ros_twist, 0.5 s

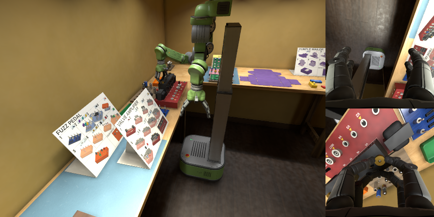R 387 114 186, 3 -2 -100, 61 79 0, 17, tips 18 -16 145, 18 17 146, -18 6 142, -18 -5 141. L 44 574 203, 0 0 -100, 99 12 0, 126, tips 18 74 147, 18 -74 147, -18 -74 147, -18 74 147. Base. Camera -44 1382 722, 28 -81 -51, -95 -30 -4

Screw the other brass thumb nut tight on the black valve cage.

right_twist: {linear: {x: 0.001, y: 0.000, z: 0.001}, angular: {x: 0.00, y: 0.00, z: 0.00}}
right_gripper: {position: 0.030}
right_thumb: {thumb_x: 0.001, thumb_y: -0.026, thumb_z: 0.006}
right_index: {index_x: 0.000, index_y: 0.030, index_z: 0.007}
right_middle: {middle_x: 0.000, middle_y: 0.034, middle_z: 0.011}
right_ring: {ring_x: 0.000, ring_y: -0.034, ring_z: 0.010}
left_twist: {linear: {x: 0.000, y: 0.000, z: 0.000}, angular: {x: 0.00, y: 0.00, z: 0.00}}
left_gripper: {position: 0.126}
left_thumb: {thumb_x: 0.000, thumb_y: 0.000, thumb_z: 0.000}
left_index: {index_x: 0.000, index_y: 0.000, index_z: 0.000}
left_middle: {middle_x: 0.000, middle_y: 0.000, middle_z: 0.000}
left_ring: {ring_x: 0.000, ring_y: 0.000, ring_z: 0.000}
cmd_vel: {linear: {x: 0.000, y: 0.000}, angular: {z: 0.000}}
